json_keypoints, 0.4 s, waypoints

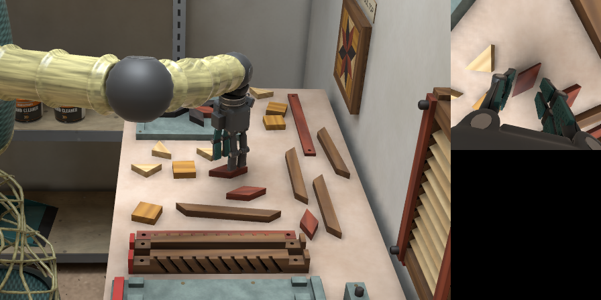R 705 -156 53, 0 0 -100, 46 -89 0, 49. Base. Camera 407 -1704 1005, 16 85 -51, 99 -16 4
{"arm": {"points": [704.5, -156.3, 172.6, 688.7, -125.7, 52.6, 720.6, -186.9, 52.6]}, "base": [0.0, 0.0, 0.000]}

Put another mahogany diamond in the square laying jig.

{"arm": {"points": [704.2, -156.6, 151.6, 688.4, -125.9, 31.6, 720.3, -187.1, 31.6]}}
